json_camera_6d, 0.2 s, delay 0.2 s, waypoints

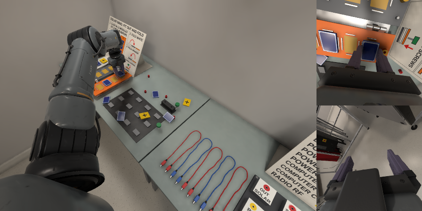R -465 712 92, -68 71 19, -13 -37 92, 94. L -260 -224 958, 0 62 78, 73 -54 42, 39. Base. Head 72 52. Camera 1463, 0 -62 -78
{"right": {"position": [-0.465, 0.712, 0.092], "rotation": [-0.723, -0.598, -0.346, -0.132, -0.373, 0.918], "gripper": 0.094}, "left": {"position": [-0.260, -0.224, 0.958], "rotation": [-0.683, -0.572, 0.454, 0.731, -0.535, 0.424], "gripper": 0.039}, "base": [0.000, 0.000, 0.000], "head": [1.248, 0.902]}

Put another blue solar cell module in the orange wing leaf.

{"right": {"position": [-0.465, 0.712, 0.092], "rotation": [-0.723, -0.598, -0.346, -0.132, -0.373, 0.918], "gripper": 0.094}, "left": {"position": [-0.261, -0.220, 0.964], "rotation": [-0.683, -0.572, 0.454, 0.731, -0.535, 0.424], "gripper": 0.029}, "base": [0.000, 0.000, 0.000], "head": [1.247, 0.902]}
